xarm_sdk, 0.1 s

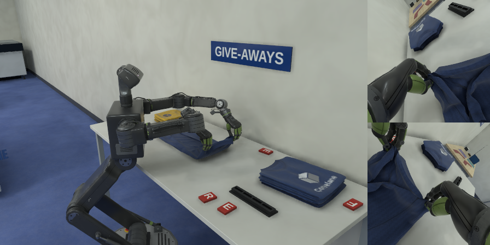R 447 46 97, 1 0 -100, 81 -58 1, 0, tips 17 47 121, 21 61 126, 3 56 125, -13 52 122, -27 54 109. L 631 150 99, 1 -2 -100, -60 80 -2, 0, tips 17 -46 121, 22 -62 126, 5 -60 125, -12 -54 122, -27 -56 109. Base. Camera 209 -1542 828, 7 94 -34, 100 -8 -3
right.set_servo_cartesian([446.7, 45.8, 96.8, 179.4, -0.5, 54.3])
right.set_gripper_position(0)
right.move_thumb(16.6, 47.5, 121.2)
right.move_index(21.5, 61.1, 126.3)
right.move_middle(2.6, 56.3, 124.6)
right.move_ring(-12.8, 51.7, 122.0)
right.move_little(-27.4, 53.6, 109.2)
left.set_servo_cartesian([631.3, 150.4, 98.8, -178.6, -0.4, -143.3])
left.set_gripper_position(2)
left.move_thumb(16.8, -45.8, 121.4)
left.move_index(21.8, -61.7, 125.9)
left.move_middle(4.7, -60.4, 125.0)
left.move_ring(-12.3, -53.8, 121.8)
left.move_little(-27.1, -55.8, 109.0)
base.move(0.0, 0.0, 0.0)

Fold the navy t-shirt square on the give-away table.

right.set_servo_cartesian([439.2, 57.9, 112.2, 177.8, -0.4, 55.8])
right.move_thumb(21.5, 80.6, 99.1)
right.move_index(19.3, 32.8, 113.3)
right.move_middle(4.6, 45.1, 118.8)
right.move_ring(-12.8, 52.0, 122.0)
right.move_little(-27.3, 53.9, 109.2)
left.set_servo_cartesian([624.1, 162.1, 115.0, -176.8, -0.6, -142.3])
left.set_gripper_position(0)
left.move_thumb(21.7, -80.2, 98.9)
left.move_index(19.5, -34.9, 114.0)
left.move_middle(5.0, -47.2, 118.9)
left.move_ring(-12.3, -54.4, 121.7)
left.move_little(-27.0, -55.8, 109.0)
base.move(0.1, -0.1, 0.0)
